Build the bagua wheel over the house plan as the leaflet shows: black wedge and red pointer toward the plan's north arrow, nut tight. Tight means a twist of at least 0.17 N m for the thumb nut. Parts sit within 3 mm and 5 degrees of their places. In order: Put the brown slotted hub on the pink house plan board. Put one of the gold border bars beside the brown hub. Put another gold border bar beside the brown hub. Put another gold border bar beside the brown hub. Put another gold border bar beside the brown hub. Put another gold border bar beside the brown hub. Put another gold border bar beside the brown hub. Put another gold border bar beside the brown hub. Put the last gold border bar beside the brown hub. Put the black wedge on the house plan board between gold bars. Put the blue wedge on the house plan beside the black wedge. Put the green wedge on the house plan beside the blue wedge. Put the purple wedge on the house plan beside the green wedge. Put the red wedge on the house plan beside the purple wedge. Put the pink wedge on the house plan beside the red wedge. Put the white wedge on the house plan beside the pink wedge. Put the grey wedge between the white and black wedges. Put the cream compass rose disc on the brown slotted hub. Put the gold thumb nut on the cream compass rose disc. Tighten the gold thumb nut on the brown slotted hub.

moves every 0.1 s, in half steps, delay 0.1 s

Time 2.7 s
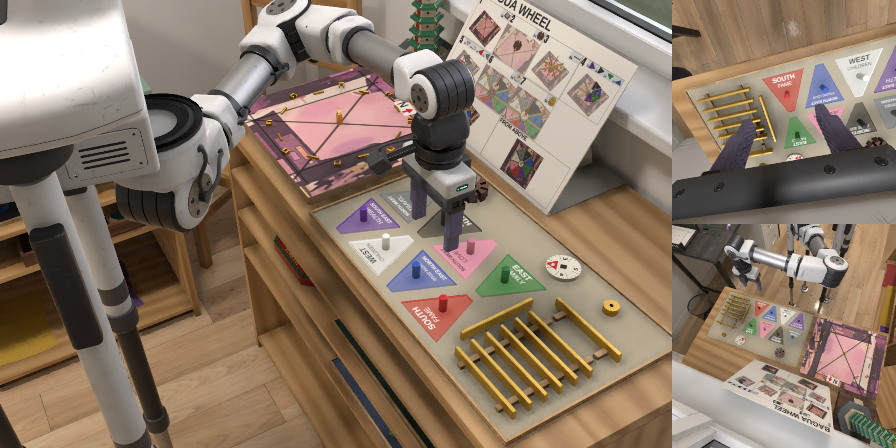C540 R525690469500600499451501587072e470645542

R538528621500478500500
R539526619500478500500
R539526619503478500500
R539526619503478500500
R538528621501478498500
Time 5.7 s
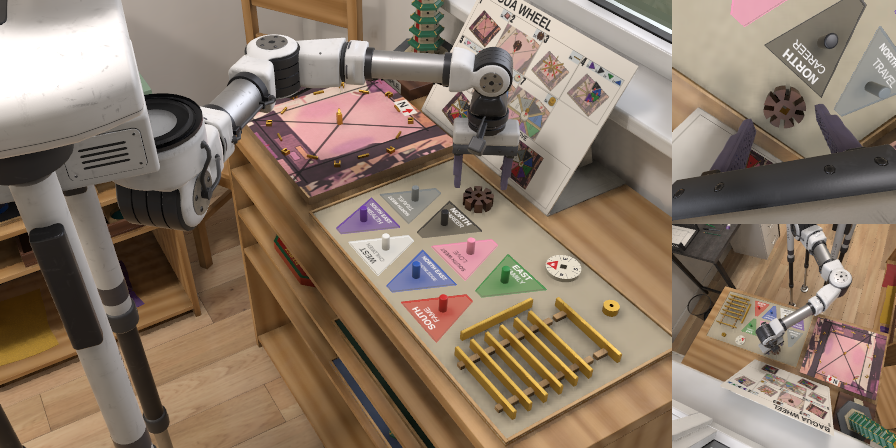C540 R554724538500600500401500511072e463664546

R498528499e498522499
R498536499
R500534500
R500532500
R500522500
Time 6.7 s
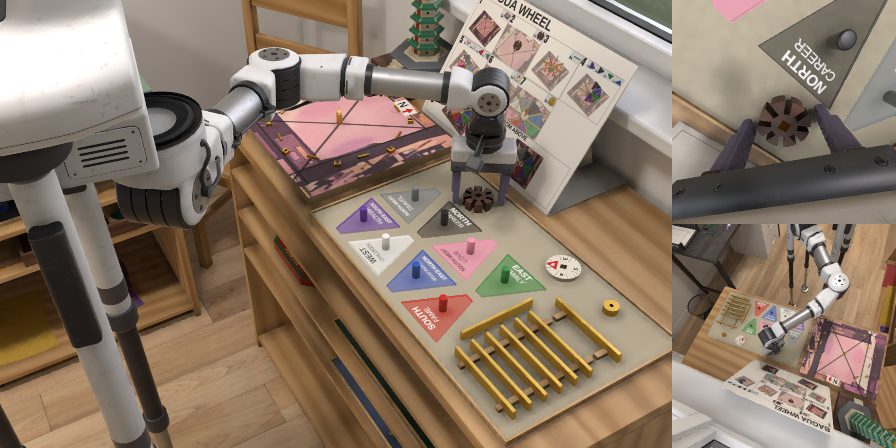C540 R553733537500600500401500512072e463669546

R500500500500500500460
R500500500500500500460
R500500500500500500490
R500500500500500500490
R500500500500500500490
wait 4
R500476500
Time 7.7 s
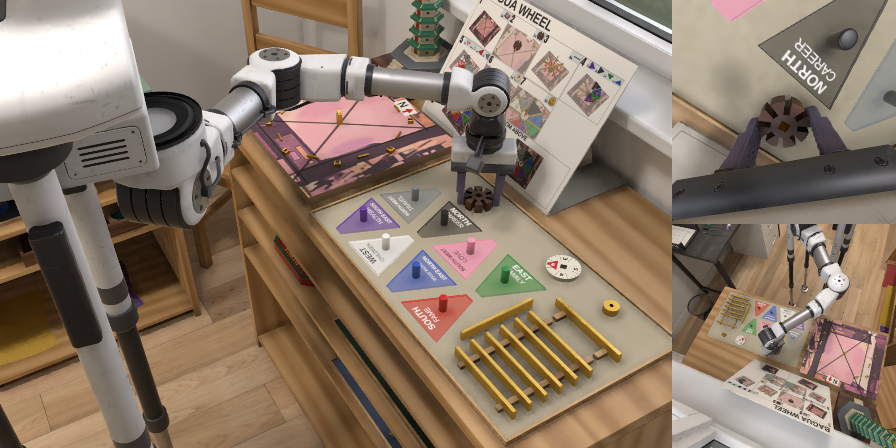C540 R553733537500600500401500512055e463670546

R498450503
R487428513500496500500
R472424526500490500500
R446438550500476500500
R426460569500462500500
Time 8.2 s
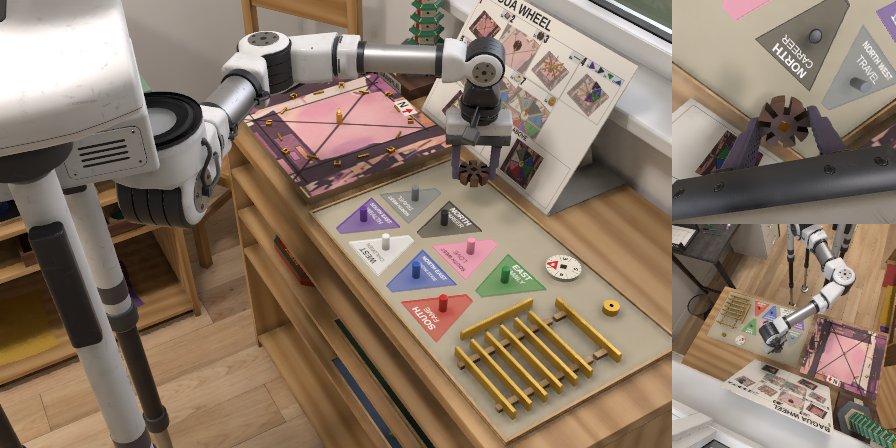C540 R549718541500600500400500507055e460663547

R413482579500452500500
R411494583500446500500
R409500584500440500500e417504509
R408500586499436502500e424506504
R410500584499436502500e429504501
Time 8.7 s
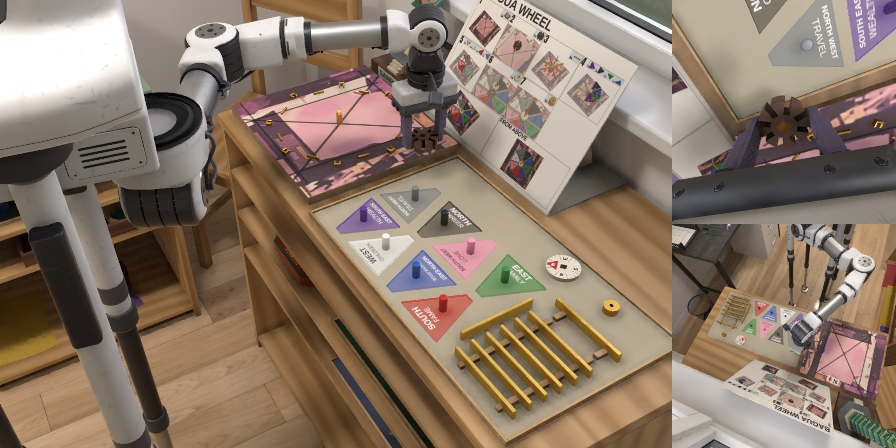C540 R527715563501600500409501459055e438660551

R410500584502436501500e430500499
R408502583502440501500e434502494
R410502584502444501500
R416504579500452500500
R422508571500460500500
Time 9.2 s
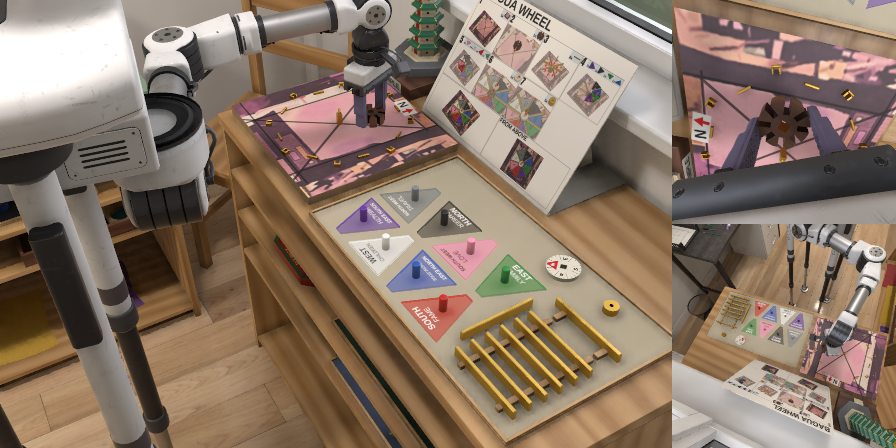C540 R503715586500600500444500417055e420661551

R442514552500474500500
R466520531502488501500
R486514515
hold
R499500502
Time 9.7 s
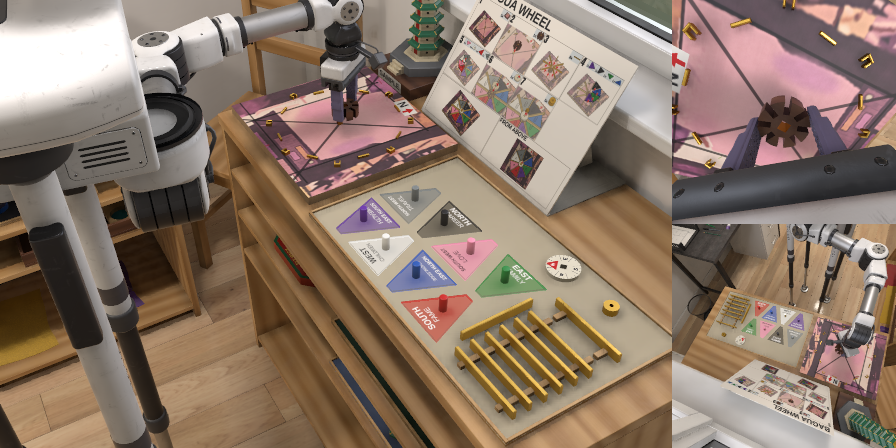C540 R492718596500600500458500409055e414662550

hold
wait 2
R495500514500498500500
R488498529
R485498536500498500500
R487498533
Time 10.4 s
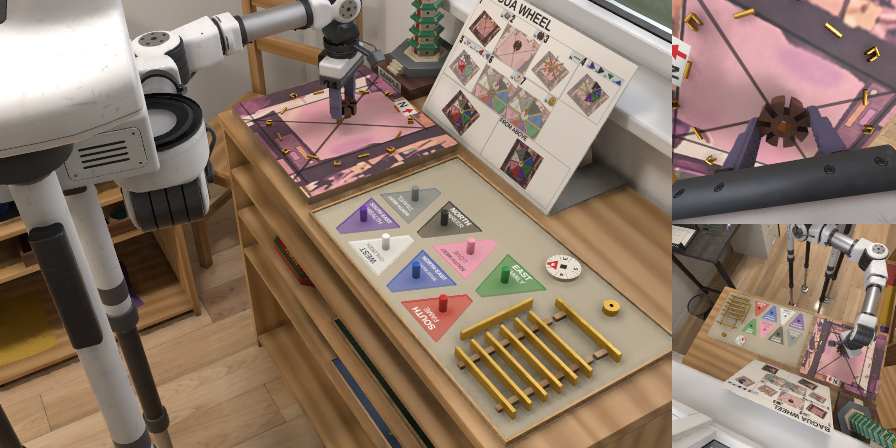C540 R491718599500600500458500409055e415662550

R493500519
hold
hold
hold
R499504502
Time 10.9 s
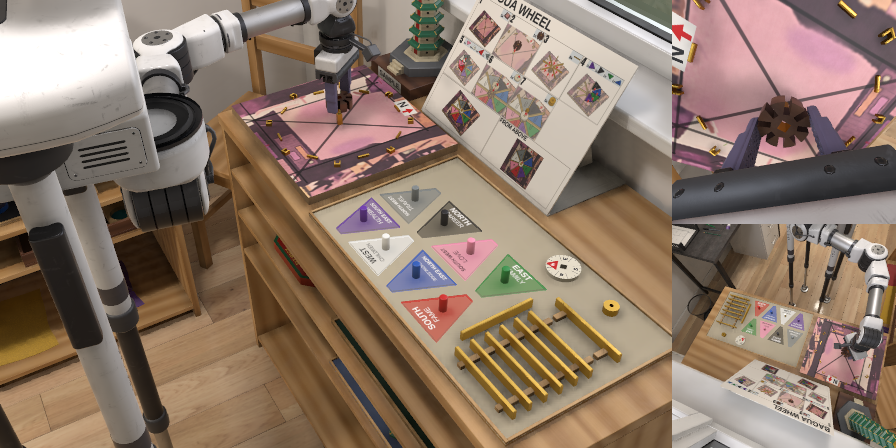C540 R489718604500600500459500409055e416662550

R499508502
R500512500
R500516500
R500518500
R500516500
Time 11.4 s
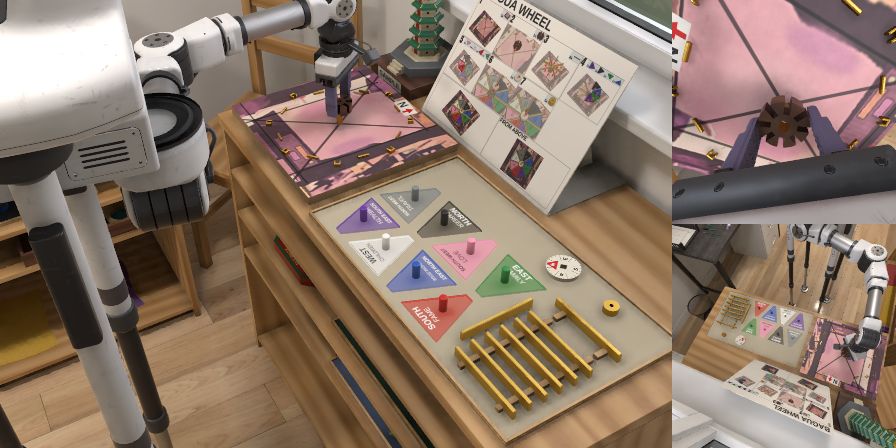C540 R489721604500600500459500409055e416663550

R501514498
R500514500
R500518500
R500520500
R500520500
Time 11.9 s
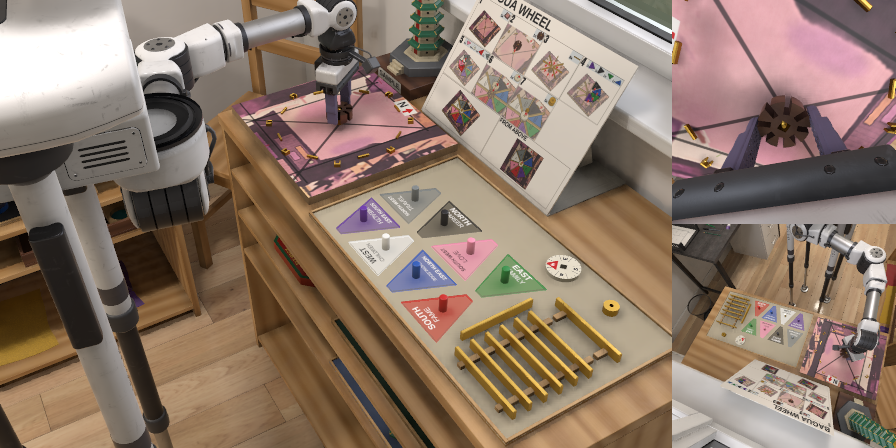C540 R489725604500600500459500409055e416665550

R500518500
R502514501
R502508501
R500504500
hold
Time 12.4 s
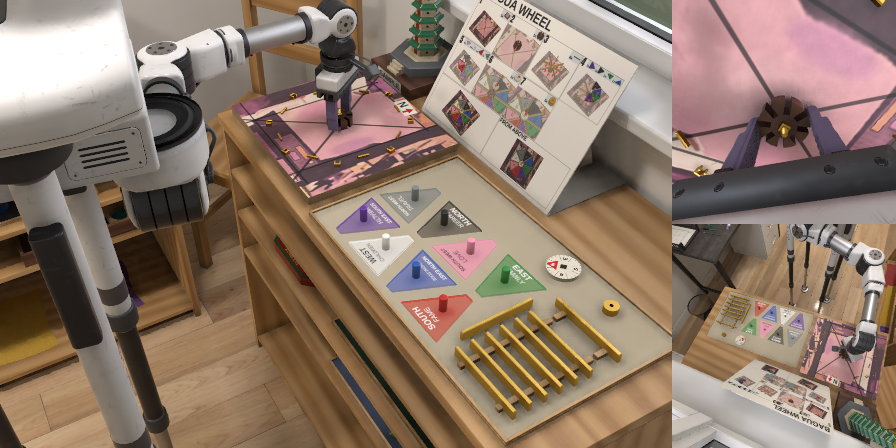C540 R489729604500600500459500409055e416667550

hold
hold
R500500500500500500514
R500500500500500500513
hold
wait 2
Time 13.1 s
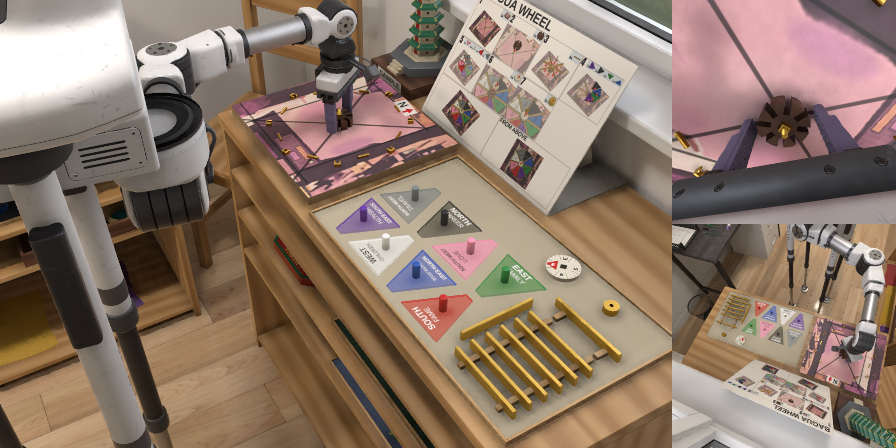C540 R489729604500600500459500409068e416667550

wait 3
R500476500
R504452495
R517444475
R534454450500504500460
R554470423500506500460
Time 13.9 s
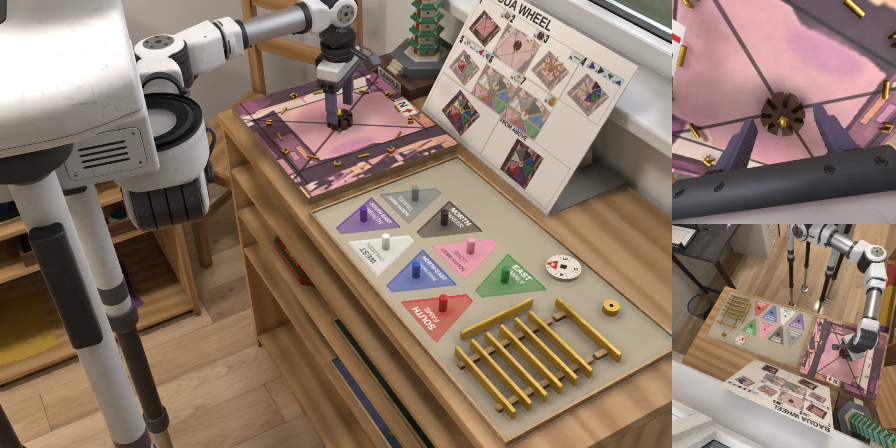C540 R491722602500600501459500409068e416663550

R567486403500508500460e513500503
R573496392500510500500e520508503
R572498391500512500460
R573498392498514499468
R574502391497514500500
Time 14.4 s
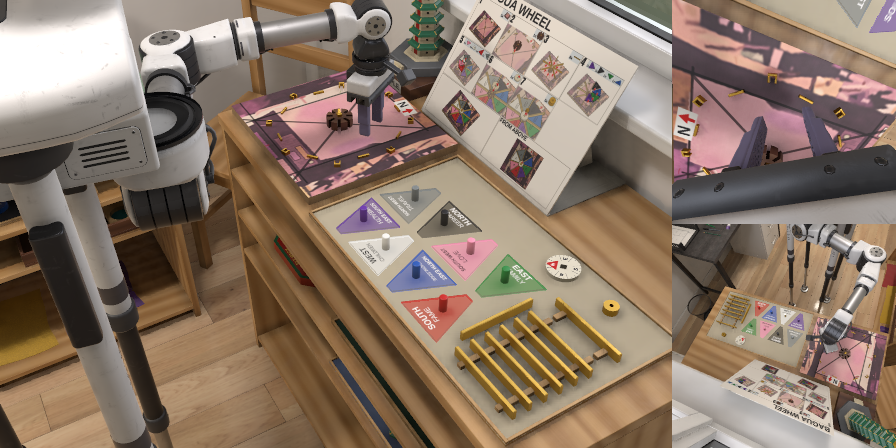C540 R507717577500600501452501412037e420662551

R574500391497514500500
R572500391500514500500
R572500391500514500500
R573500392500516500500
R573500392498516499500e581504494
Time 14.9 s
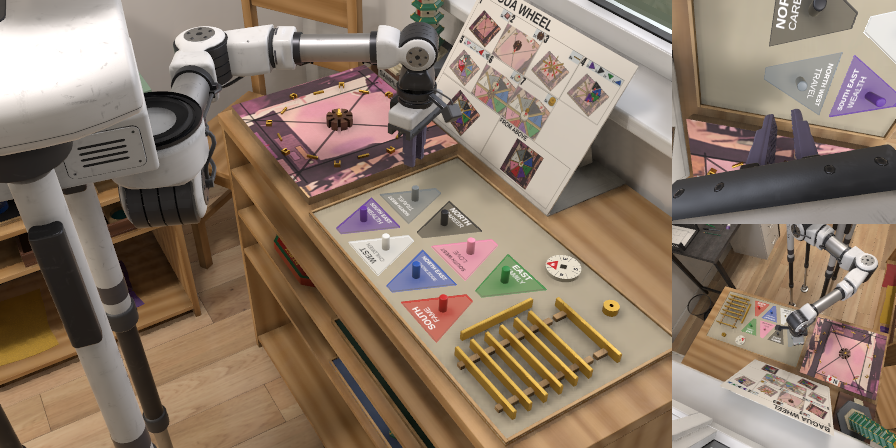C540 R526717547500600501441500419019e435662551

R573500392498516499500
R573500392500516500500
R573498392500516500500
R572500391498514499500
R573500392498514499500
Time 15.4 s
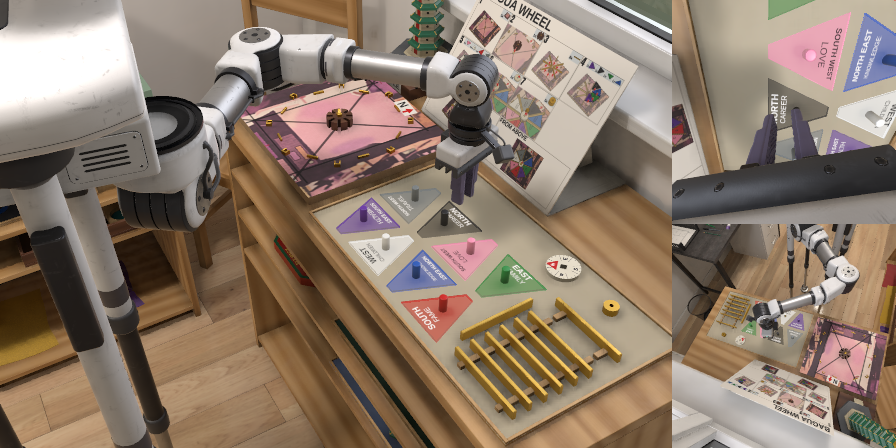C540 R545717518500600501429500429019e459661547

R573502392500514500500
R572502391500514500500
R572500391500514500500
R573500392498514499500
R573500392500512497500
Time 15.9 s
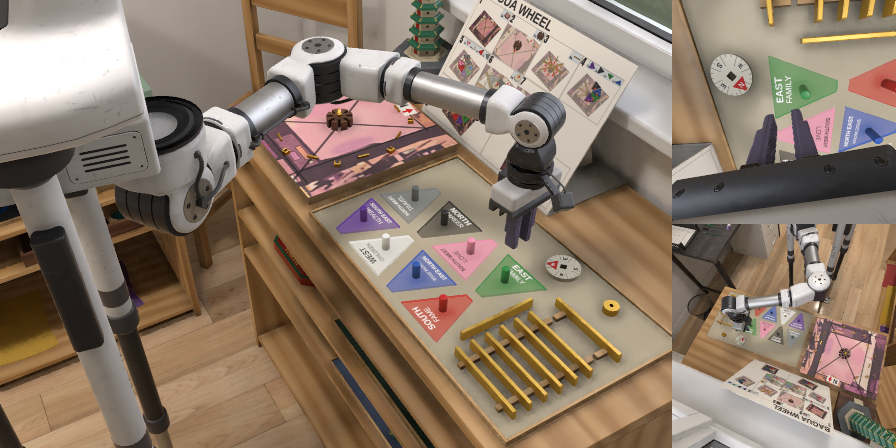C540 R563718489499600500421499439019e485661534

R572502391501510498500
R568506396500510500500
R561516408500508500500
R543528437500506497500
R524532466e520528468
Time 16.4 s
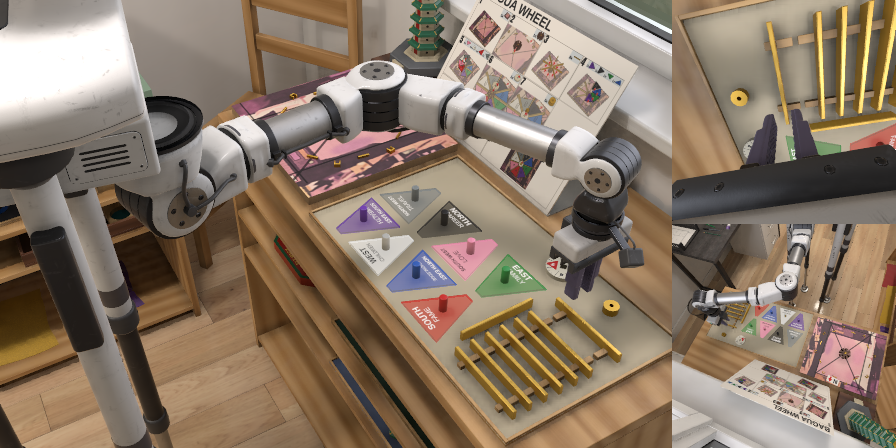C540 R581719461499600500416499446019e507661512

R510522487
R502510497
R500504503500500500500
hold
hold
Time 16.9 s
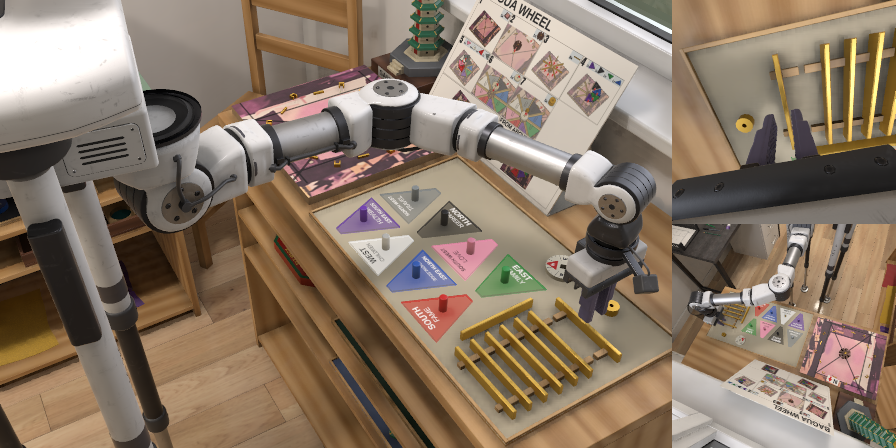C540 R584724456500600500415500448019e509665508

hold
hold
R498512499500502500500
R496524499500506500500
R496532499500506500500
R497532500
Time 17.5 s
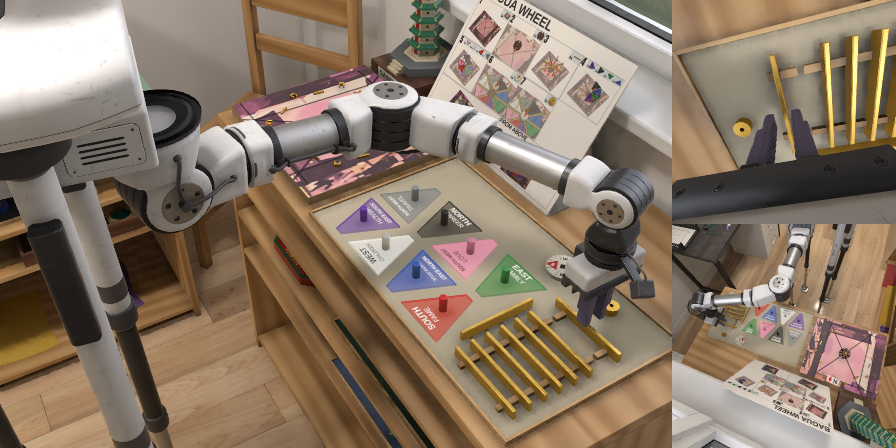C540 R584727456500600500413500450019e509666508

R498528499500502500500
R498520499
R500510500
hold
hold
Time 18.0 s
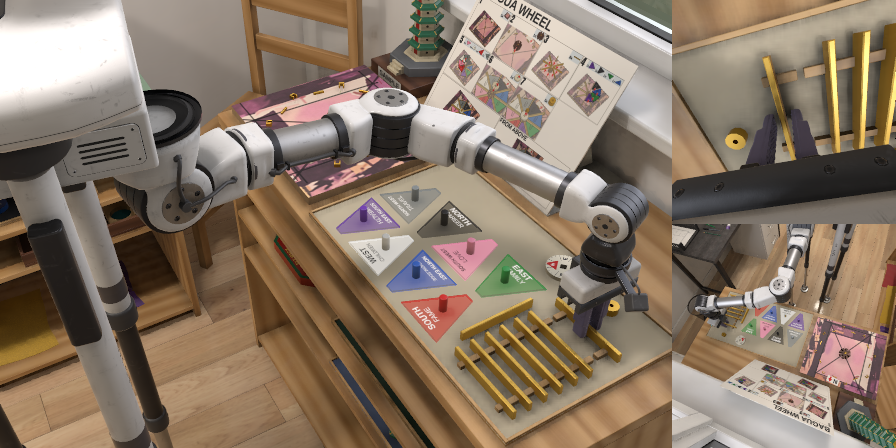C540 R584732456500600500413500451019e509669508

R500500500500500500481
hold
hold
hold
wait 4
R500474500
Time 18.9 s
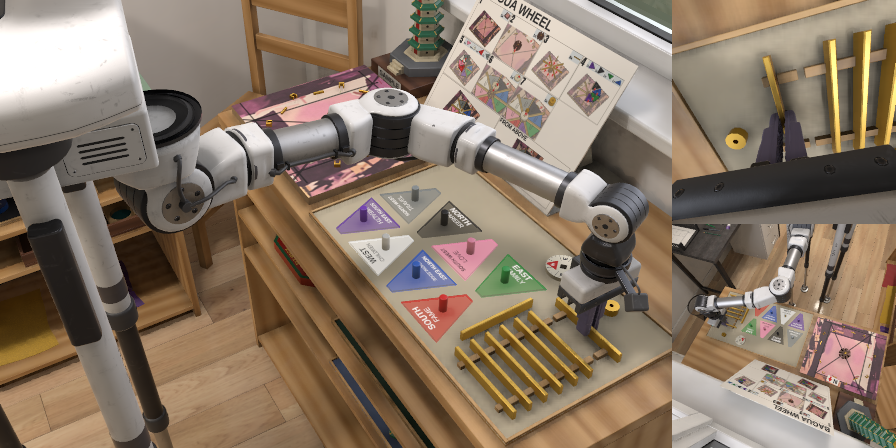C540 R584732456500600500413500451005e509669508

R498446503
R490428523500496500500
R476428547500494500500
R462446579500488500500
R448470604500484500500
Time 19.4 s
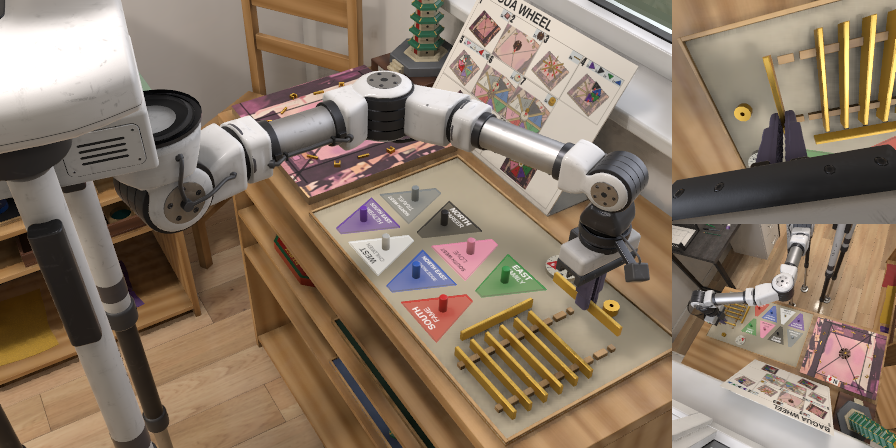C540 R581719461500600500414500449005e506662513

R441488616499480502500
R439496617499478502500e418508576
R441500619500476500500
R440502620500474500500
R438502619500474503500
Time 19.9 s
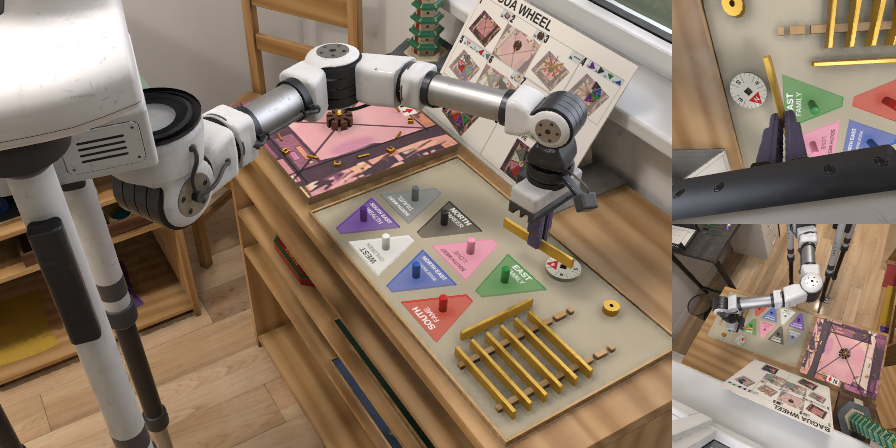C540 R567715491501600500425500434005e486661534

R439500617500474503500
R441498619502472501500
R440498620500470500500
R439500617500470500500
R439500617500472500500e424506522
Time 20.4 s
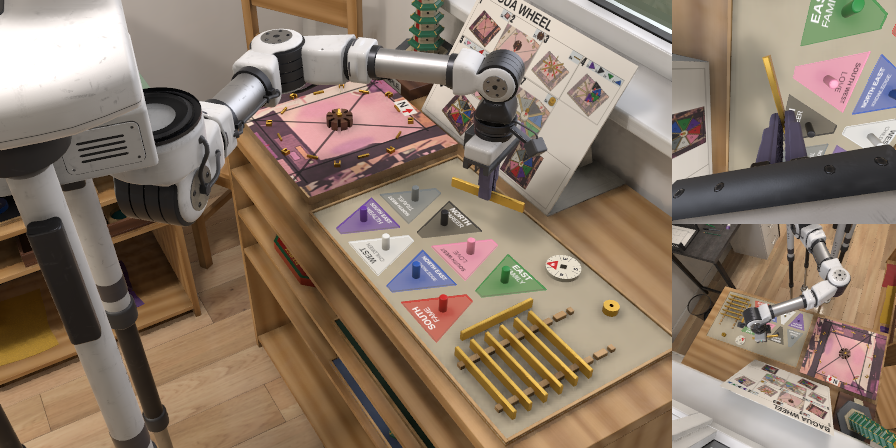C540 R551715523500600500444500417005e463661546

R441500619502472501500e434506517
R441500619502470501500
R439500617500472500500
R438498619500474500500
R438500619500474500500
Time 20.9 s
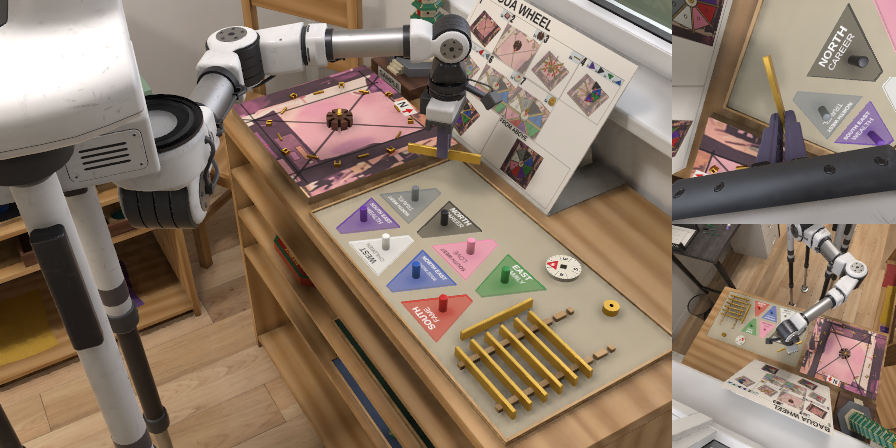C540 R536715555500600500467500406005e445662551

R441502619502474501500
R441502619502476501500
R442502617500478500500
R444506611500482500500
R447512601502486501500
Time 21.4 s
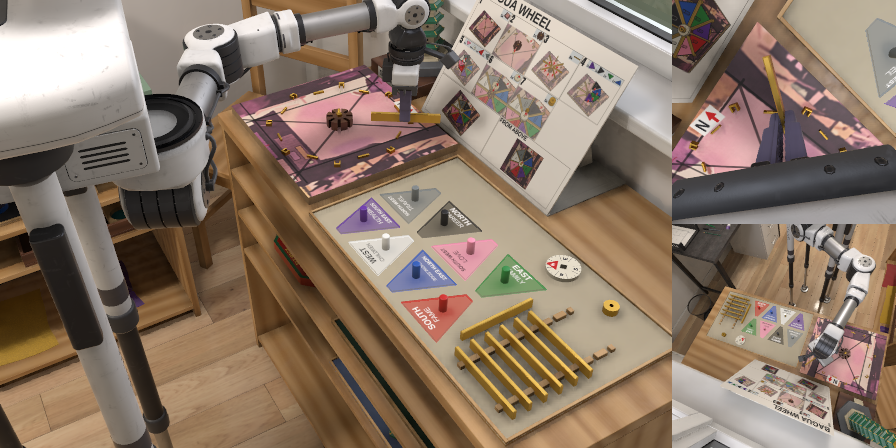C540 R521715586500600499489499401005e437661551

R462524572503490500500
R480530542
R492522517
R499508504
hold
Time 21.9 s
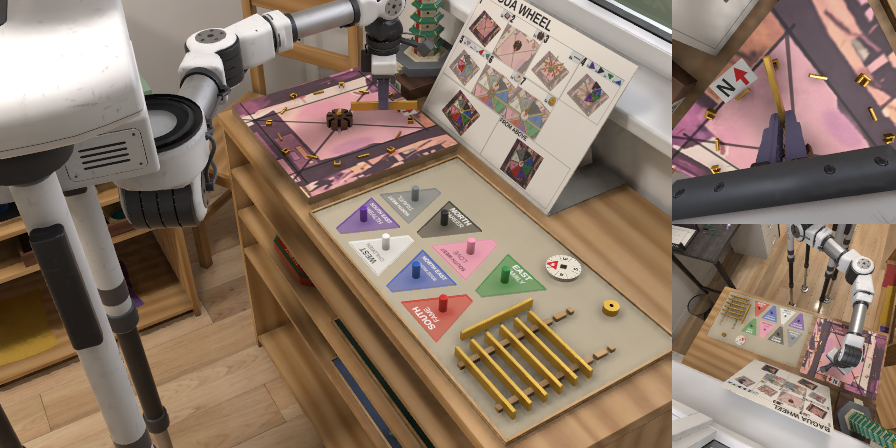C540 R512721603500600500497500400005e438663551

hold
R494504498
R488510499
R488514499
R497514498
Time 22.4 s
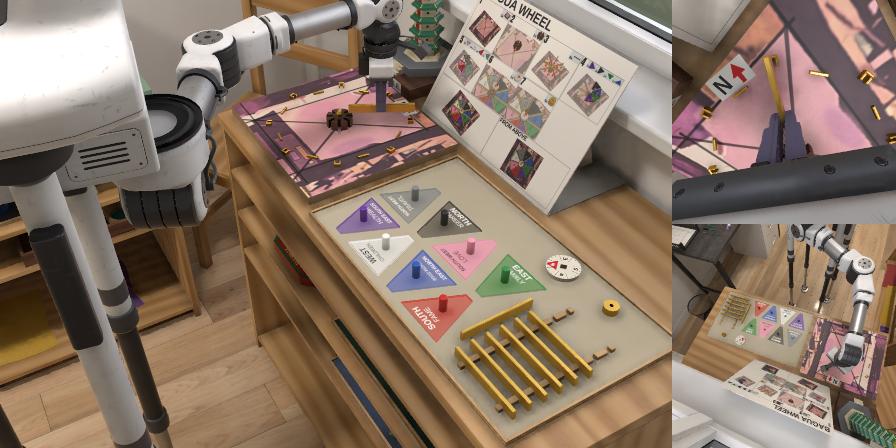C540 R511722603500600500497500400005e436663551

R498514499
R497514500
R497514500
R500512500
R500512500
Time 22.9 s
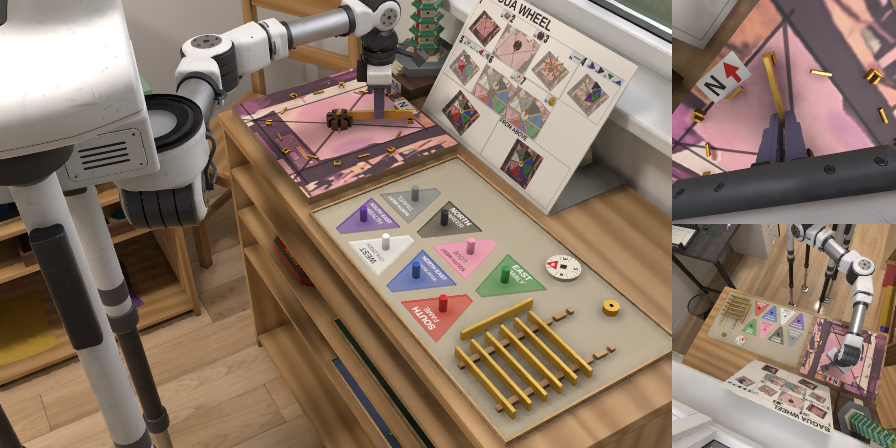C540 R510726603500600500497500400005e435665551

R501510498
R501510498
R503510500
R503508500
hold
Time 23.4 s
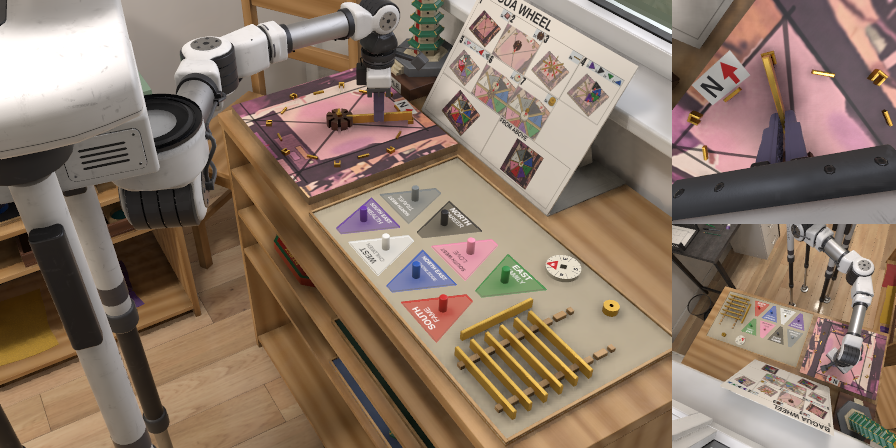C540 R510727603501600500497500400005e435666551

hold
R503506500499500502514
hold
hold
hold
hold
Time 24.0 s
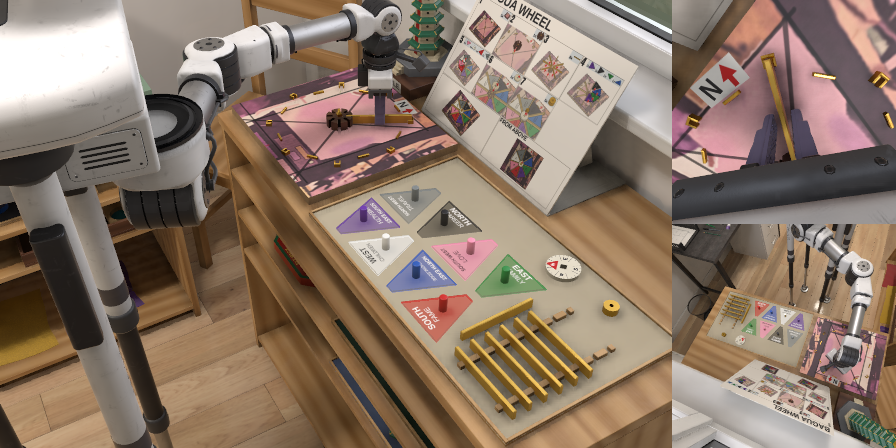C540 R511728603500600500497500400019e436667551

hold
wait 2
R501476498
R503454492
R514448465501504498500
R527458435500508500500
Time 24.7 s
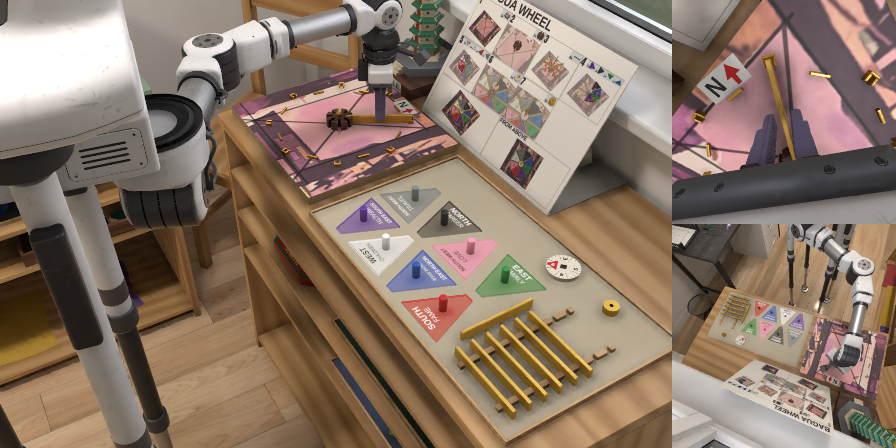C540 R511724602500600500497500400019e436664551

R541474405500512500500
R547488387500516500500
R550496380500520500500
R551500378499524502500
R553500376497526500500
